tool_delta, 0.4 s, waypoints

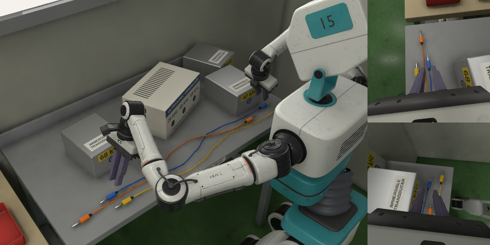R 327 966 1329, 21 88 42, 67 18 -72, 28. L -228 997 889, -28 92 -27, -69 0 72, 23. Base. Camera 1919, 0 64 77, 100 0 0

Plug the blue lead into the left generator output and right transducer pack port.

R499501530496501515500 L500500500 B500500500
